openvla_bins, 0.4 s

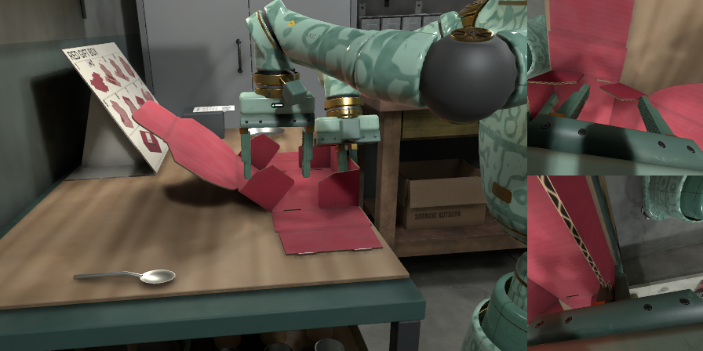R 151 17 799, 6 100 -2, 100 -6 5, 3. L 21 -9 714, 2 95 31, -100 3 -4, 82. Base. Camera 1163, -4 -95 -32

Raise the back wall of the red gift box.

128 128 128 128 128 128 2 153 124 129 128 128 128 186 128 128 128
